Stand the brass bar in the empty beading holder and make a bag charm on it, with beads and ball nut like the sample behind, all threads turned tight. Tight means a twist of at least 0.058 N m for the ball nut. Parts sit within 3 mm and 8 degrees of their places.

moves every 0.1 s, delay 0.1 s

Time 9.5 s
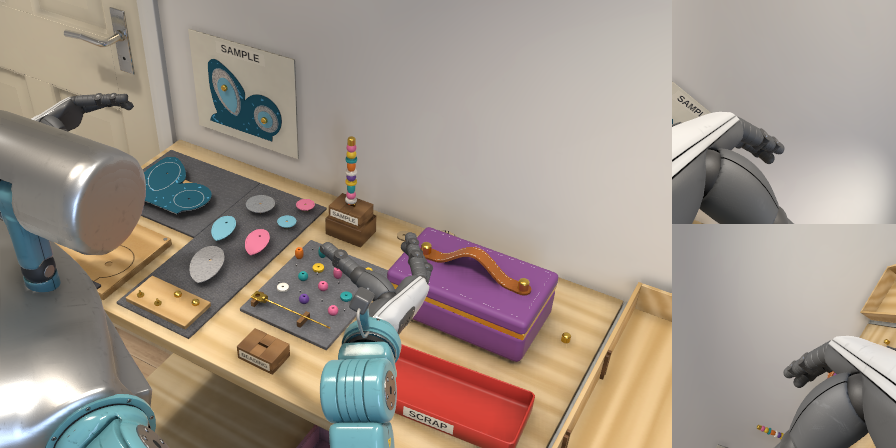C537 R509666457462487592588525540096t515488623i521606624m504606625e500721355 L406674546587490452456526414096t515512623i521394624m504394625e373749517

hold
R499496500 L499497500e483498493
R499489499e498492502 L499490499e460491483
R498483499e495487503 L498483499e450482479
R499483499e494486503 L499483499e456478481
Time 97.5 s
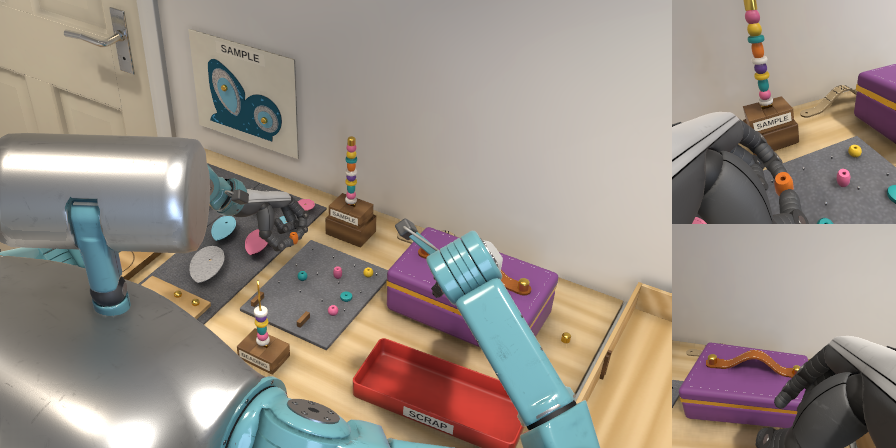C537 R538699477469587540579500562013t515527624i516567626m506544574e561695384 L480738547546582466440501420003t518467606i519441607m507456567e382718509

L487476454499510500500
L487475454499510500500
L488475454500511500500
L488475454500511500500
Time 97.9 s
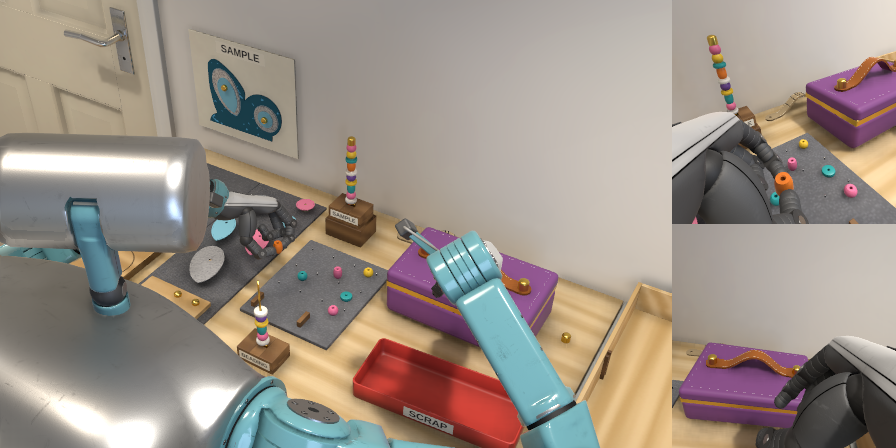C537 R538699477469587539579500562013t515527624i516567626m506544574e561695384 L474727527541582460430501429003t518467606i519441607m507456567e373717508

L488476455499510500500
L488477458499509500500
L490479463499509500500
L492484472499507501500
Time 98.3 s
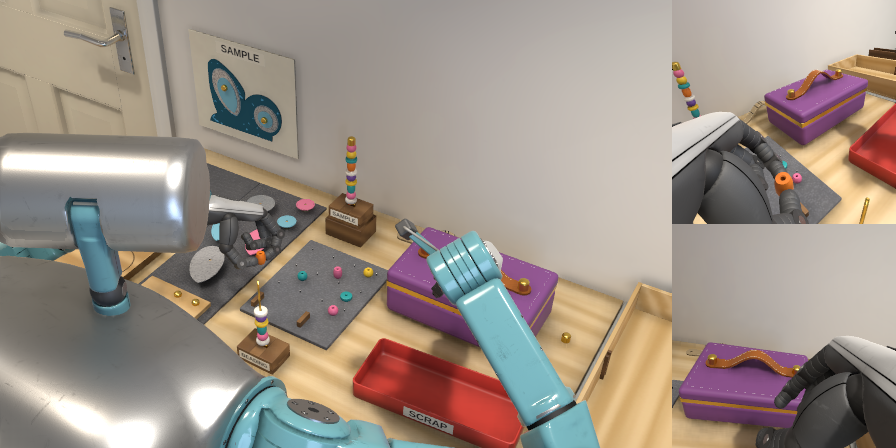C537 R538699477469587539579500562013t515527624i516567626m506544574e561695384 L469717508535582455421501439003t518467606i519441607m507456567e369715509

L495490481499505501500
L498495491
L500498497
hold
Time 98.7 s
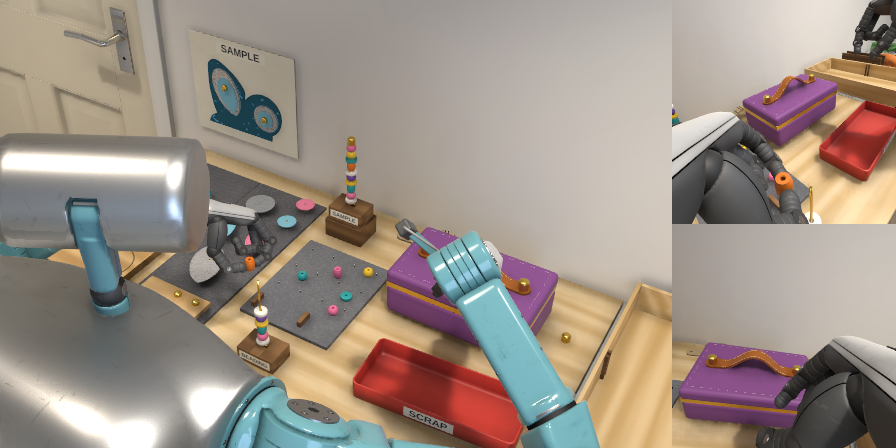C537 R538699477469587539579500562013t515527624i516567626m506544574e561695384 L466712499531582452416500445003t518467606i519441607m507456567e369713510

L500500500
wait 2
L503500496501500499500
L505500491502500498500
L506501489502500498500
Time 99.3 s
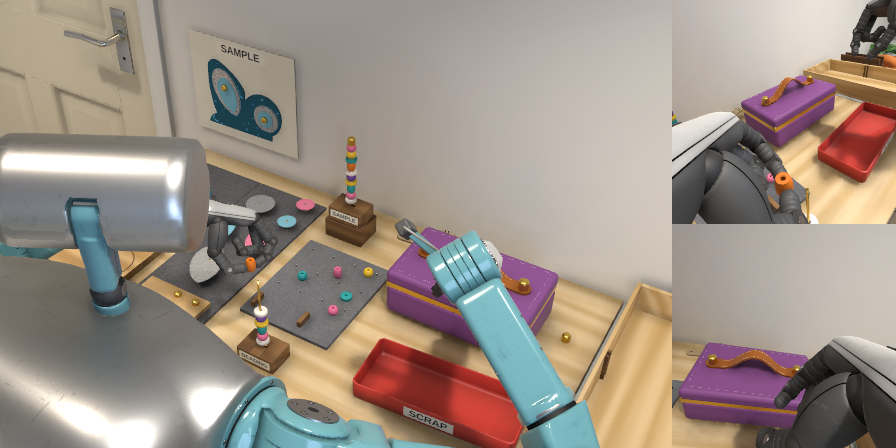C537 R538699477469587539579500562013t515527624i516567626m506544574e561694384 L467712498532582453416501445003t518467606i519441607m507456567e370713510

L506502491502500498500
L505502494
L503502495
hold
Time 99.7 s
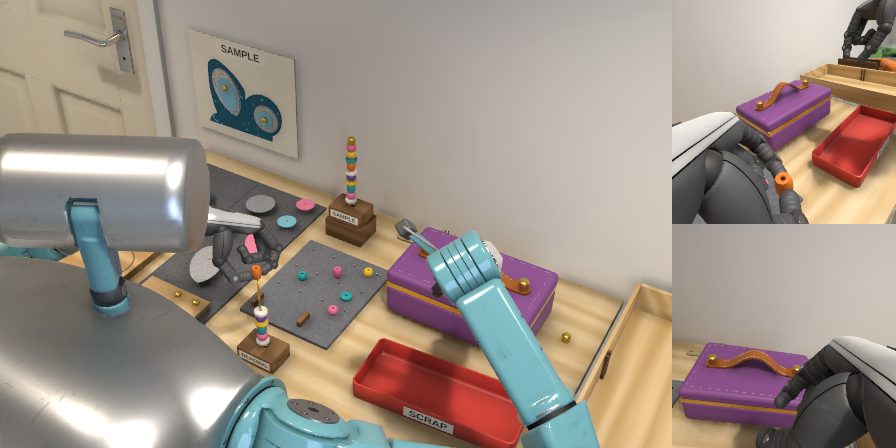C537 R538699477469587539579500562013t515527624i516567626m506544574e561695384 L469713495534582454416504445003t518467606i519441607m507456567e371715509

L500502499
L500503500
L500504500
L500504500
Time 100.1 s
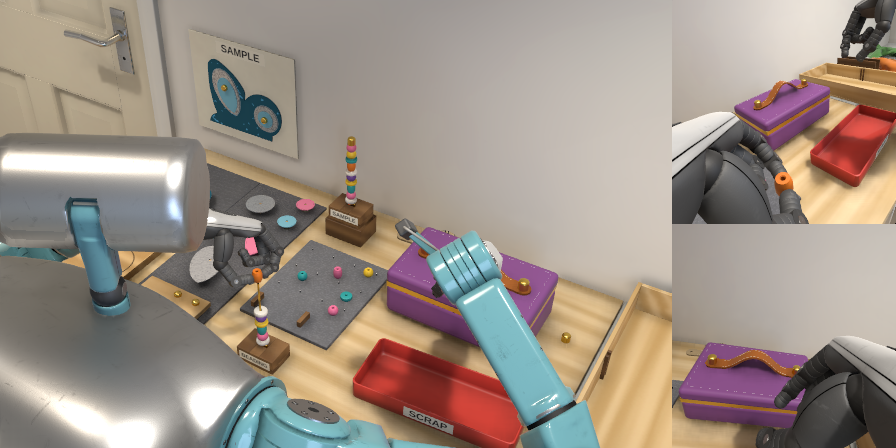C537 R538699477469587540579500562013t515527624i516567626m506544574e561695384 L469714494534582454416504445003t518467606i519441607m507456567e372716509

L500505500
L500508501
L500511501
L500515500
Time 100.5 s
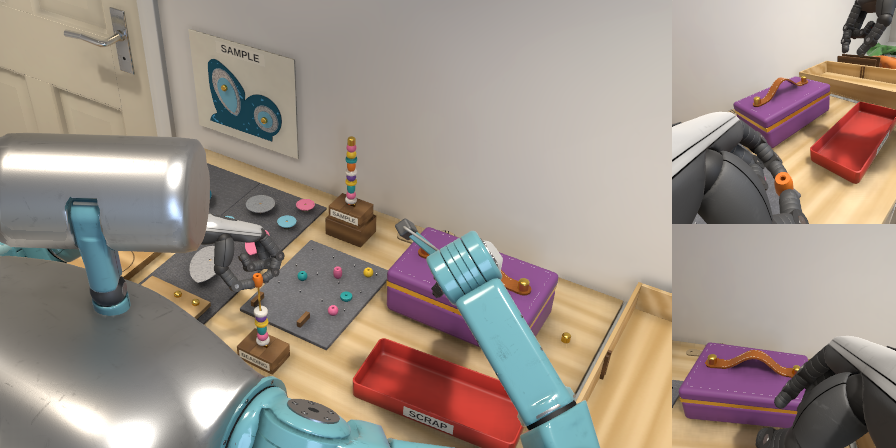C537 R538699477469587540579500562013t515527624i516567626m506544574e561694384 L469716494534582454416504445003t518467606i519441607m507456567e371717508

L500518500
L500519500
L500519500
L500516500
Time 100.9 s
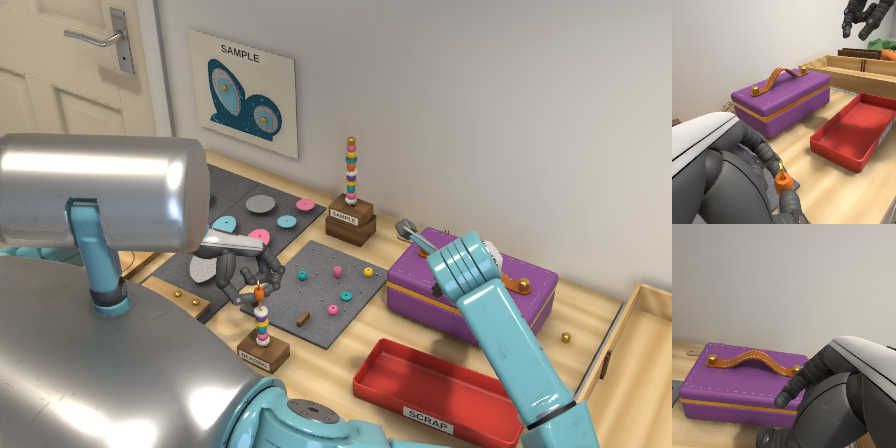C537 R538699477469587539579500562013t515527624i516567626m506544574e561695384 L469724494534582454416504445003t518467606i519441607m507456567e368720505

L500511500t500499500
L500506500i500501500
L500503500t500501500i500499500
Lt500502500
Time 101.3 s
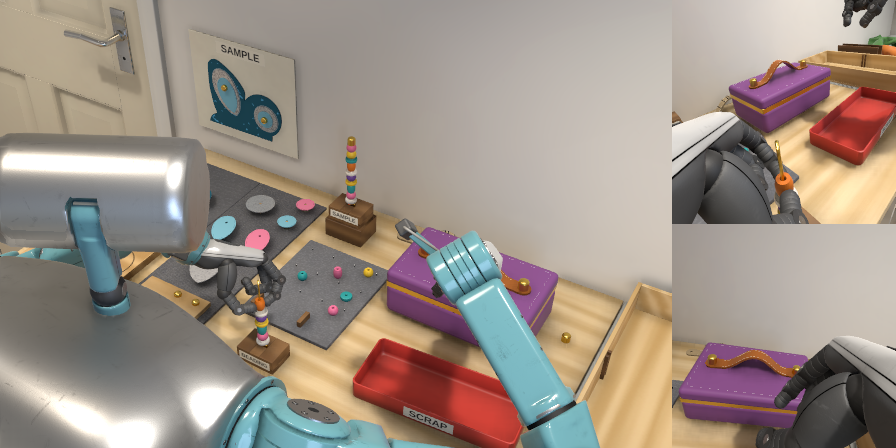C537 R538699477469587539579500562013t515527624i516567626m506544574e561694384 L469728494534582454416504445004t518467606i519440608m507456567e366721503

Li500498500
Lt500503500i500497500
Lt499505501i499494500m500500501
Lt499504500m500500504
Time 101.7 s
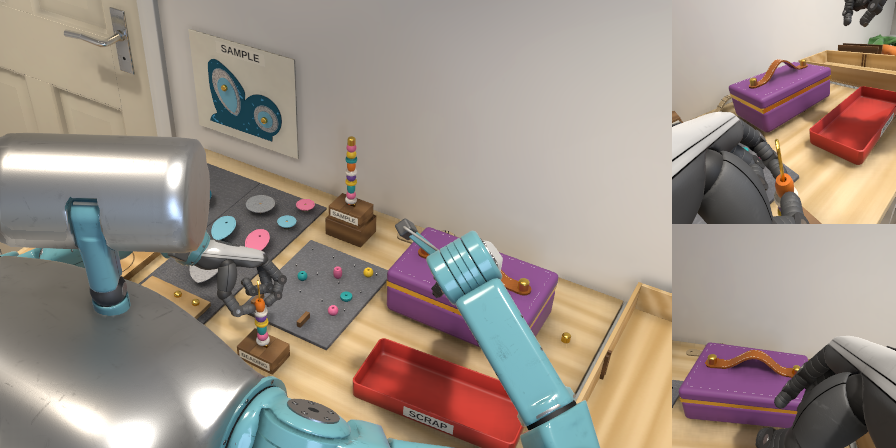C537 R538699477469587539579500562013t515527624i516567626m506544574e561694384 L469728494534582454416504445008t518470606i519437608m507456567e366721503

Lm500500505
L499500501m499500505
L495499507m499500504
L491498515
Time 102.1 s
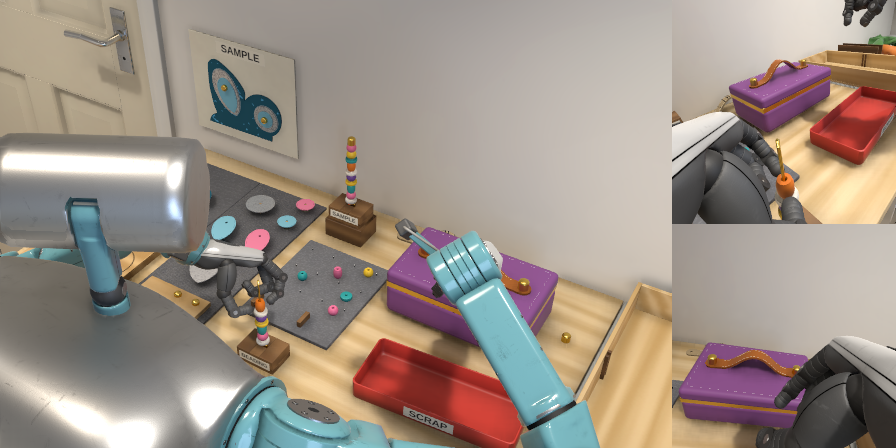C537 R538699477469587540579500562013t515527624i516567626m506544574e561695384 L469728495534582454416504445013t517473606i518433608m506456572e366721503

L494500522500499501500
L502504527500498501500
L517511530500497501500
L530517531500496501500
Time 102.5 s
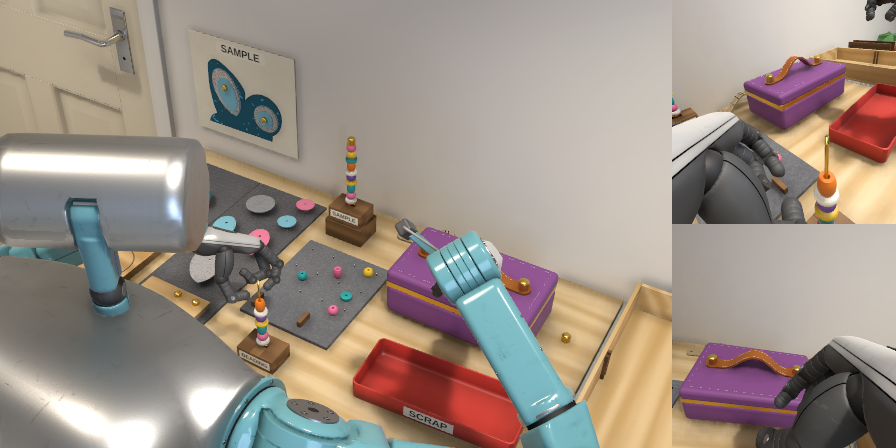C537 R538699477469587540579500562013t515527624i516567626m506544574e561694384 L468729505534583455417503444013t517473606i518433608m506456574e364719504

L536520530501496502500
L537521530501495502500
L537521530501495501500
L536520530501495501500
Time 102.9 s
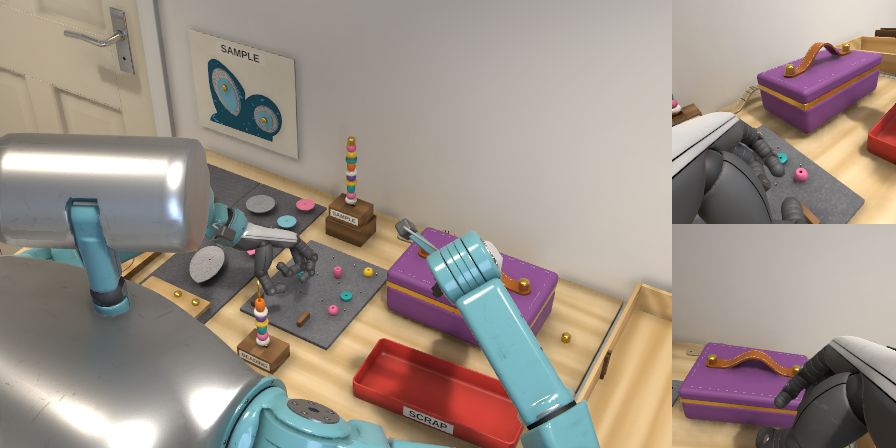C537 R538699477469587539579500562013t515527624i516567626m506544574e561694384 L483738518534584457421501439013t517473606i518433608m506456574e378721506

L534519528501495501500
L530517524501495501500
L523512518
L515508512501498501500
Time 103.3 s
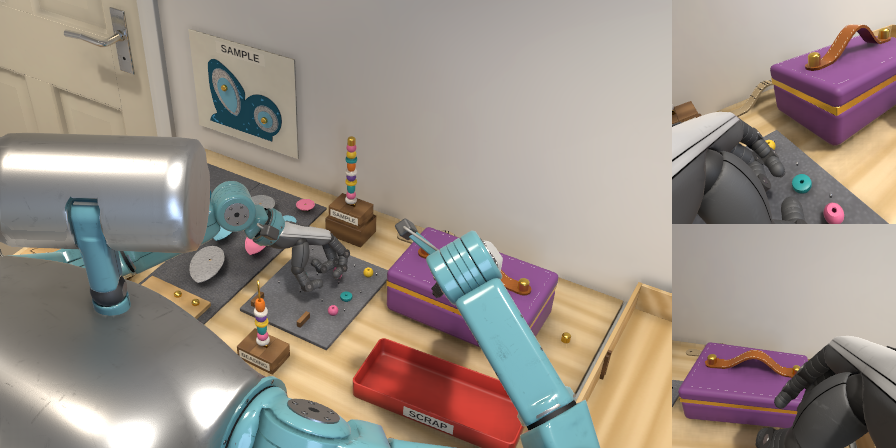C537 R538699477469587539579500562013t515527624i516567626m506544574e561694384 L497745529535584459425500434013t517473606i518433608m506456574e394721506

L508504506
L503502502501499500500
hold
L499500500
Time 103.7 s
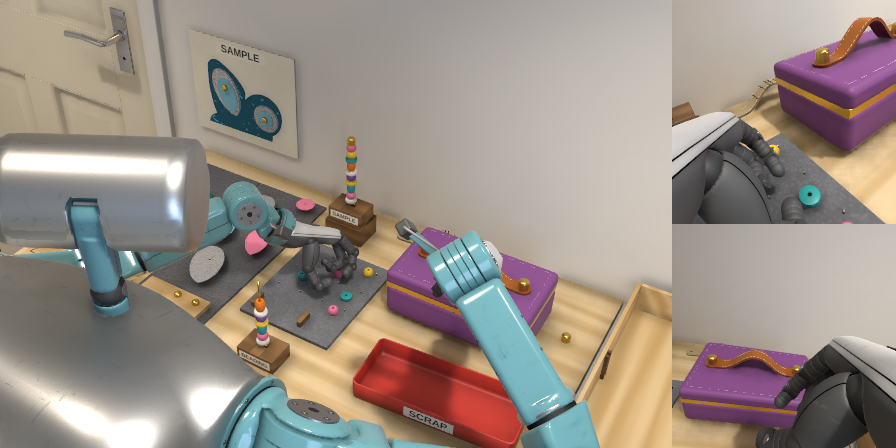C537 R538699477469587540579500562013t515527624i516567626m506544574e561694384 L500747531535585461426500433013t517473606i518433608m506456574e399720506

hold
hold
hold
L504502496
L508504491500501500500
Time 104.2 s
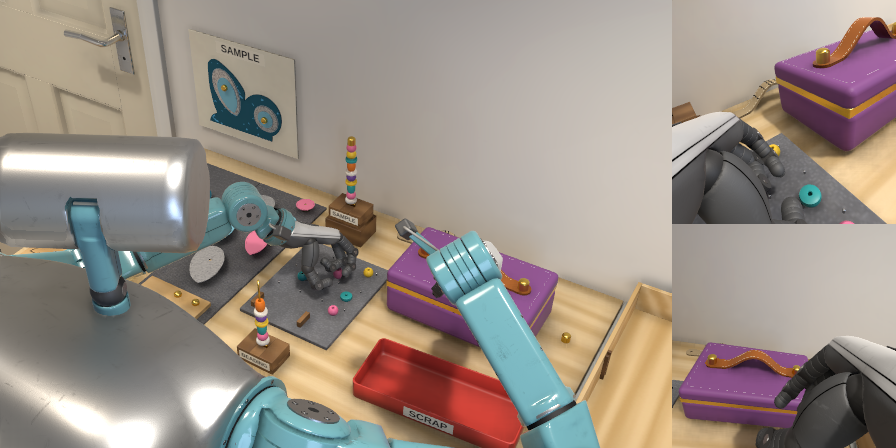C537 R538699477469587539579500562013t515527624i516567626m506544574e561695384 L500747531535585461426500433013t517473606i518433608m506456574e398720506

L509507491
L507510493500501500500
L504511496
L501511499
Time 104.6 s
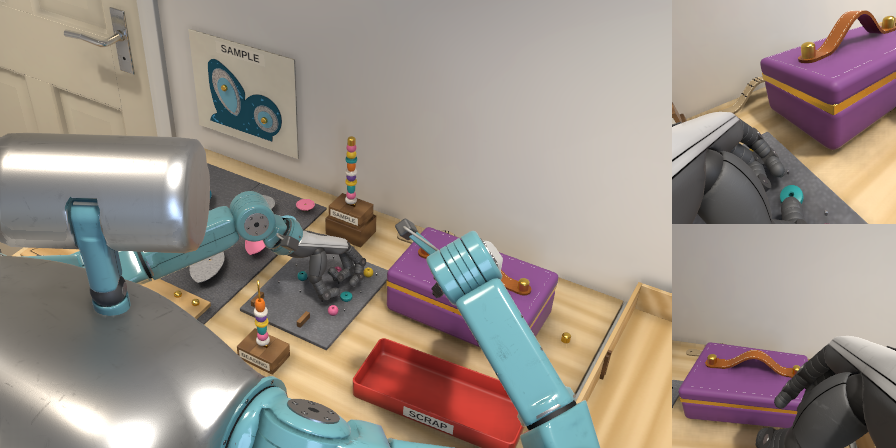C537 R538699477469587539579500562013t515527624i516567626m506544574e561694384 L503750528535585460425500434013t517473606i518433608m506456574e401721505

L500509500
L500507500
L500504500
L499503500
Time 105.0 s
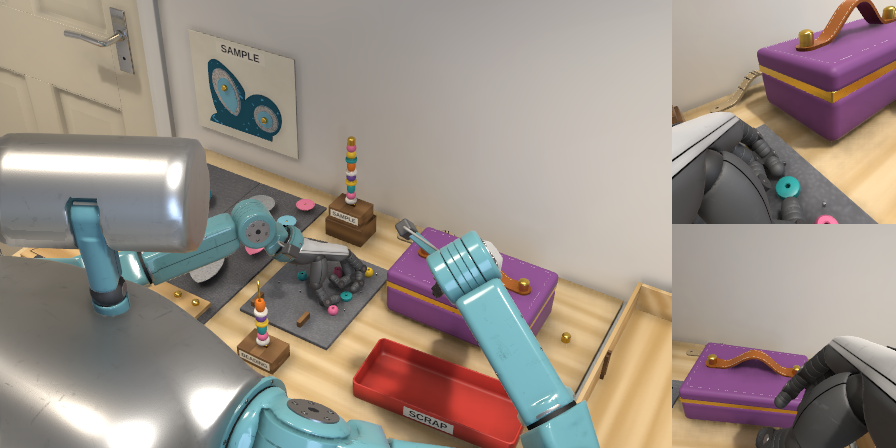C537 R538699477469587540579500562013t515527624i516567626m506544574e561694384 L503753528535585460425500434013t518473606i518433608m506456574e401722504

Lt500497500i500503500
Lt500495500i500505500
hold
Li500505500
Li500505500
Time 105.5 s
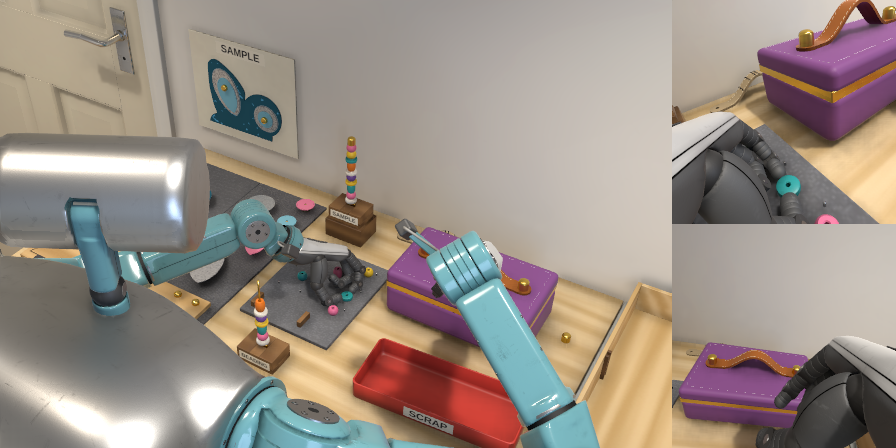C537 R538699477469587540579500562013t515527624i516567626m506544574e561695384 L503753528535585460425500434008t518469606i518437608m506456574e401722504

Lt499502500i500501500
Lt500500499i501503498m500500498
Lt500499499m500500497
Lt500497499i500504499
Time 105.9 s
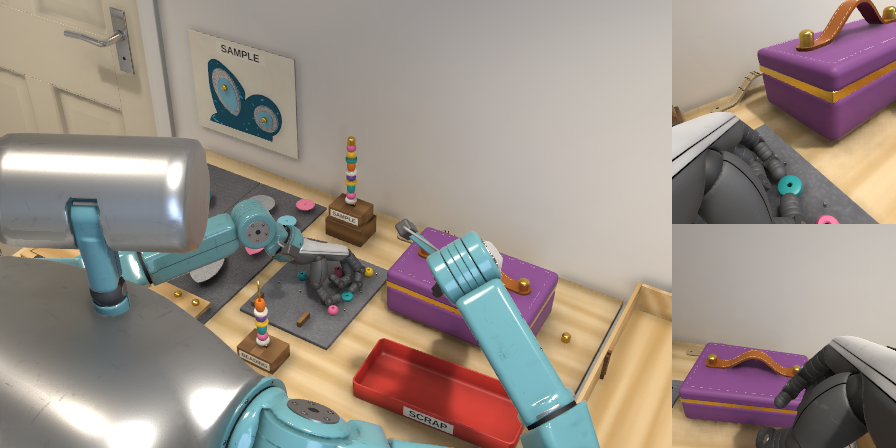C537 R538699477469587539579500562013t515527624i516567626m506544574e561695384 L503754528535585461425501434008t518470606i518438607m506456573e401722504

Lm500500497
Lm501500497
Lm501500497
Lm500500497
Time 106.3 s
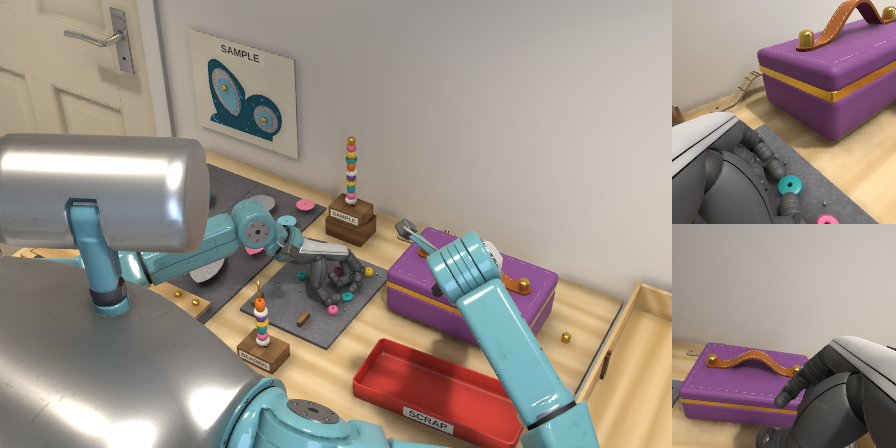C537 R538699477469587540579500562013t515527624i516567626m506544574e561694384 L503753528535585460425501434007t518469606i518438608m506456569e401722504

hold
L500500500m500500497
L500495500
L500487500
L499480499t500499499i501503498m500499500
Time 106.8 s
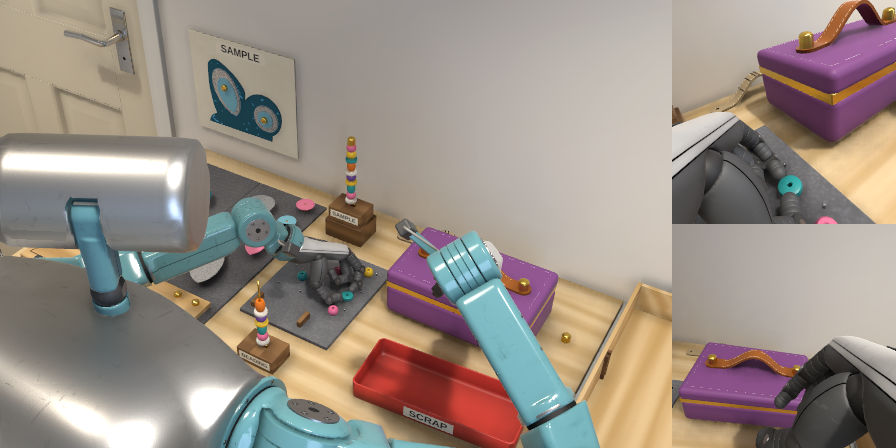C537 R539699477469587539579500562013t515527624i516567626m506544574e561695384 L503752528535585460425500434007t518469606i518438608m507456565e401722504

L494475496m500499501
L489472492500501500500m500500502
L480472486
L472472480500501500500e471498506
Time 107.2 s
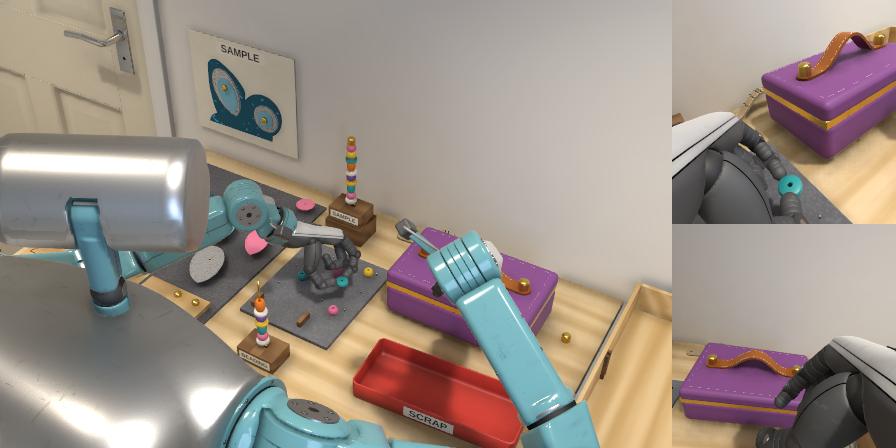C537 R538699477469587540579500562013t515527624i516567626m506544574e561694384 L500741525535585460424500435007t518469606i518438608m507456566e399720506

L468473476
L467473476499502500500
L467473476i500503499m500500501
L467472476499502500500
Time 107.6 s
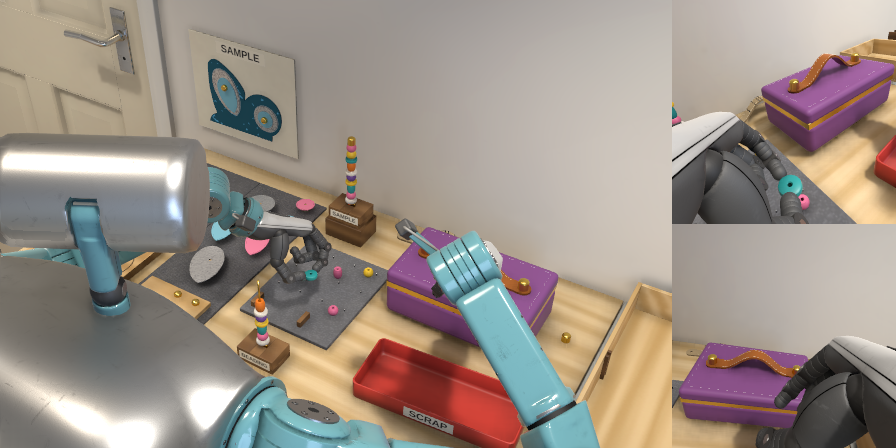C537 R538699477469586540579500562013t515527624i516567626m506544574e561695384 L486729516535585460424501435007t518469606i518438608m507456567e386719508

L467473475t500498499m500500499
L468474476499502501500t500497499i501505498
L471475478m500499498
L475478482500502500500m500499498
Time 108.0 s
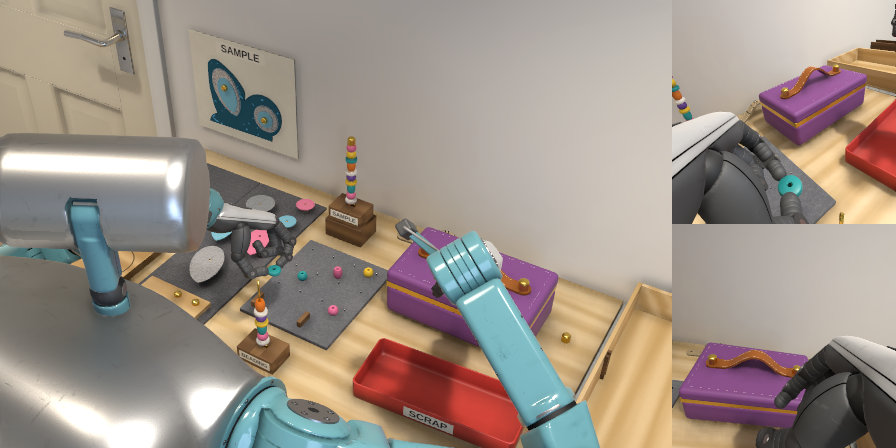C537 R538699477469586540579500562013t515527624i516567626m506544574e561695384 L472718506534585459423500437007t518469607i518438608m507456566e375717509

L481484486
L488490491
L494495495
Lt500498499i500503499m500501501
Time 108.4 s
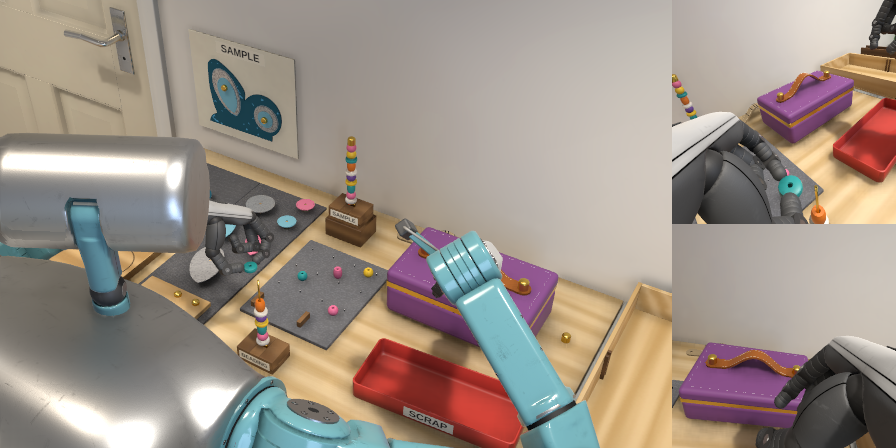C537 R538699477469587540579500562013t515527624i516567626m506544574e561695384 L465712500533585459422501438008t518469607i518438608m507455565e370714510

L500499500m500501502
hold
Lm500500502
hold
hold
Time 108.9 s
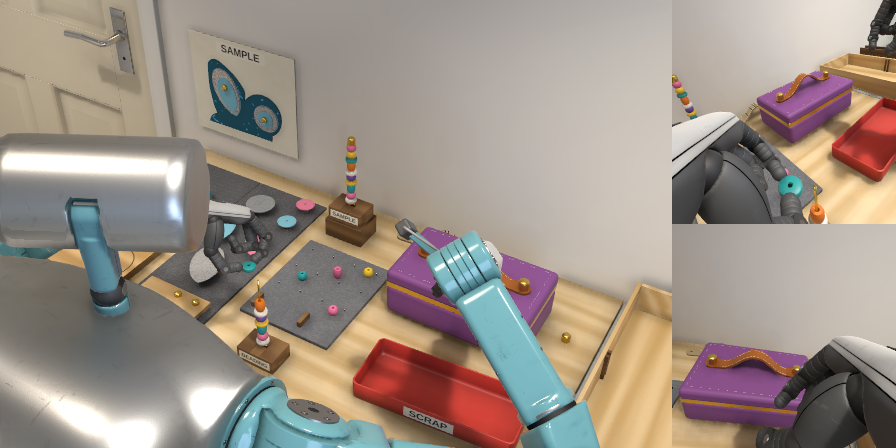C537 R538699477469587540579500562013t515527624i516567626m506544574e561695384 L465712500533585459422500438007t518469607i518438608m507456567e370713510

L503500496
L506501492499500501500
L508502491
L508503492499500501500
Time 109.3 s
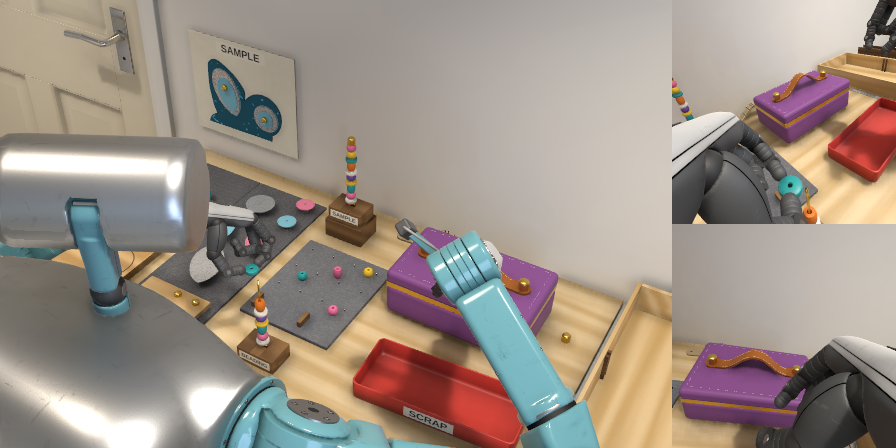C537 R538699477469587539579500562013t515527624i516567626m506544574e561695384 L467712498532585458422499438007t518469607i518438608m507456568e371714510

L505503494
L503502496
L501502498
L501502499
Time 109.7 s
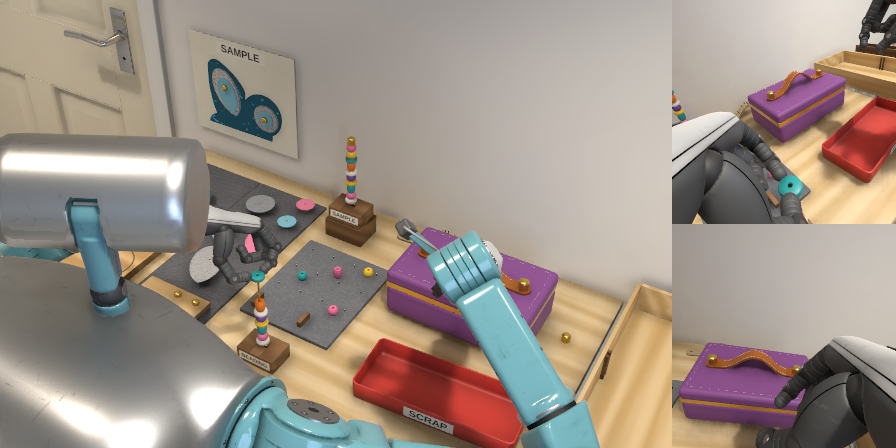C537 R538699477469587539579500562013t515527624i516567626m506544574e561695384 L469713496532585457422498438007t518469607i518438608m507456568e375714510

L500503500
L500503500
L500504500
L500506500
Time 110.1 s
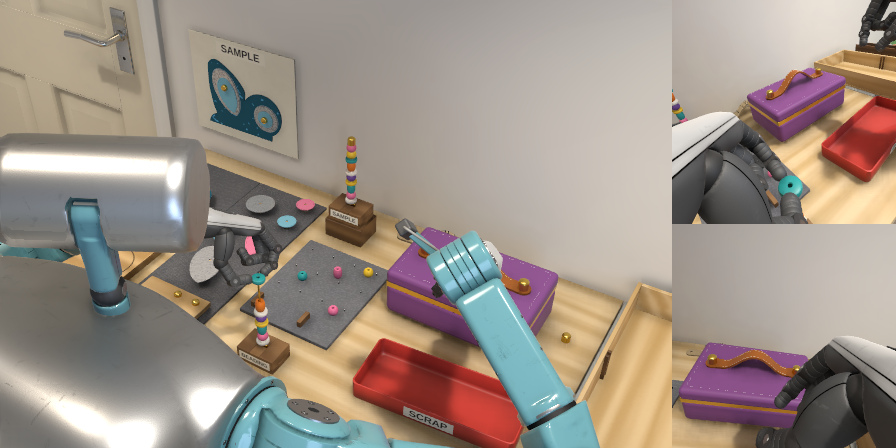C537 R538699477469587540579500562013t515527624i516567626m506544574e561695384 L469714496532585458422499438007t518469607i518438608m507456568e374715510

L500507500
L500508500
L500509500
L500511500
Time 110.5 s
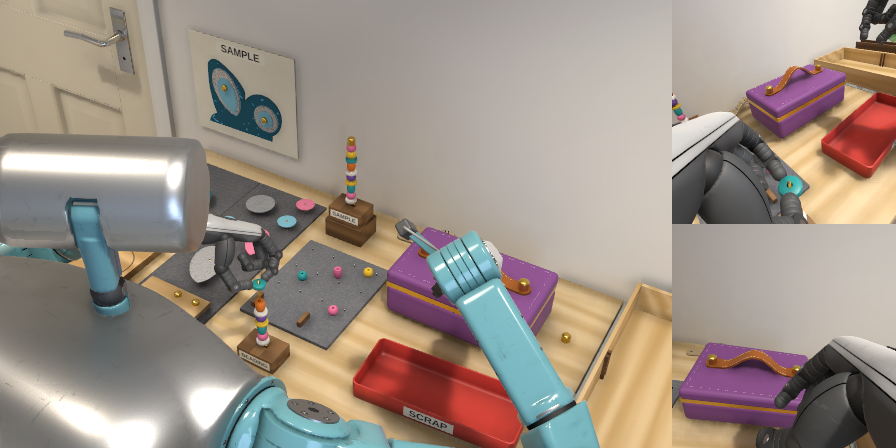C537 R538699477469587539579500562013t515527624i516567626m506544574e561695384 L469717495532585457422498438007t518469607i518438608m507456568e373716509

L499512500
L499512501
L500510501
L500507500i500502499
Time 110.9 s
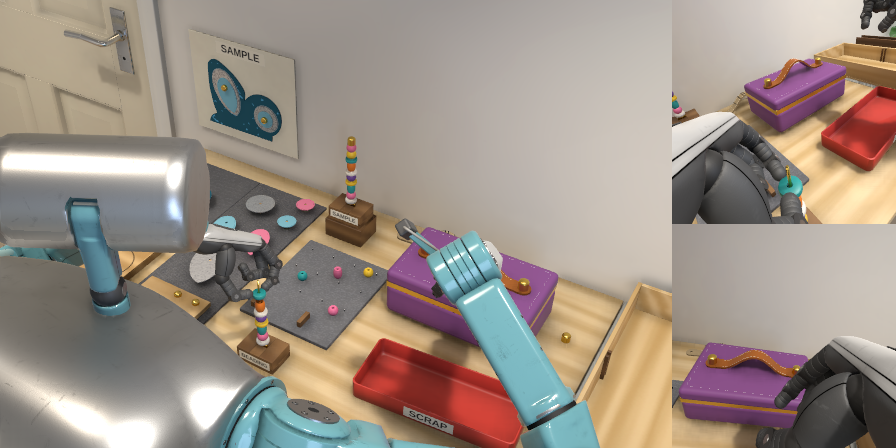C537 R538699477469587539579500562013t515527624i516567626m506544574e561695384 L468722496532585457422498438007t518469607i518438608m507456568e371718507

L500504500t500499500i500501500
L500502500t500501500i500499500
Lt500502500i500498500
Lt500503500i500497500
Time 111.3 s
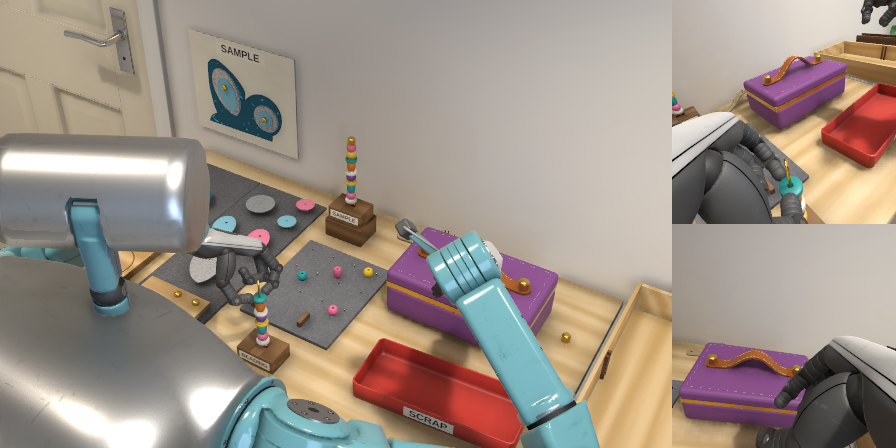C537 R538699477469587540579500562013t515527624i516567626m506544574e561695384 L469724496532585457422498438008t518470607i518438608m507456568e370719506

Lt500504500i500495500m500500502
Lt500502500m500500504
L499500501m500500505
L495499506m500500504
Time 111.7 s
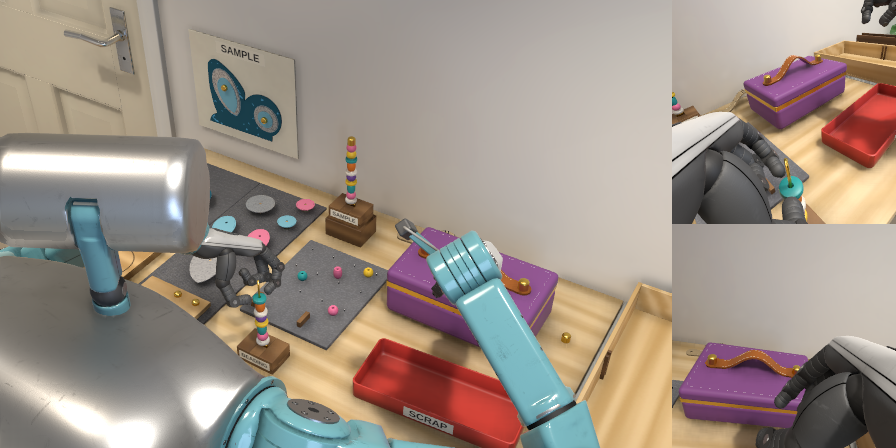C537 R538699477469587540579500562013t515527624i516567626m506544574e561695384 L469724496532585457422498438014t518473607i518433608m507456570e370719506

L492498513t500499499i500501499m500500503
L493499521500499500500t500497499i500504499m500500501
L498502526500497500500t500499500i500502500m500500501
L512508529500495499500t500498499i500502499
